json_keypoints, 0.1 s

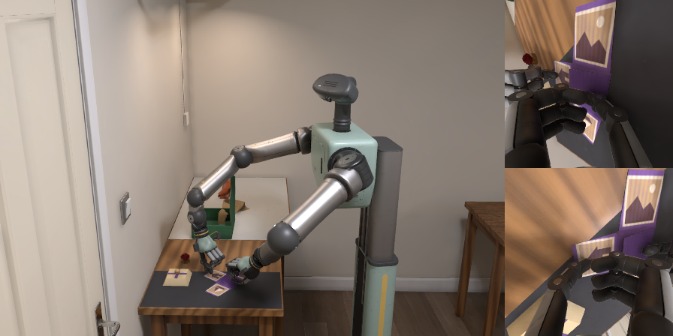R 553 -73 22, -22 20 -96, -70 65 30, 0, tips 0 -4 147, 23 11 108, 0 12 109, -23 11 108. L 462 10 18, 51 -47 -72, -53 49 -69, 0, tips 0 -3 144, 23 -11 108, 0 -11 108, -23 -11 108. Base. Camera 570 1809 1073, -10 -95 -31, -99 10 0
{"right": {"points": [579.0, -97.4, 136.2, 559.9, -79.9, 18.6, 545.9, -67.0, 24.5], "thumb": [0.0, -4.5, 147.2], "index": [23.0, 11.2, 108.5], "middle": [0.0, 11.7, 108.5], "ring": [-23.0, 10.8, 108.5]}, "left": {"points": [400.7, 66.0, 104.6, 456.4, 14.6, 11.0, 467.0, 4.8, 24.8], "thumb": [0.0, -2.9, 143.6], "index": [23.0, -10.8, 108.4], "middle": [0.0, -10.9, 108.2], "ring": [-23.0, -10.8, 108.4]}, "base": [0.0, 0.0, 0.000]}

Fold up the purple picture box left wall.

{"right": {"points": [590.7, -107.6, 135.3, 578.2, -96.9, 15.9, 562.2, -82.2, 21.0], "thumb": [0.0, -8.1, 148.8], "index": [23.0, 10.9, 108.7], "middle": [0.0, 12.0, 108.8], "ring": [-23.0, 11.3, 108.9]}, "left": {"points": [401.7, 65.3, 100.7, 457.2, 14.1, 6.9, 467.9, 4.3, 20.7], "thumb": [0.0, 1.9, 145.6], "index": [23.0, -11.3, 109.1], "middle": [0.0, -11.5, 107.8], "ring": [-23.0, -11.3, 109.1]}, "base": [0.0, -0.3, 0.000]}
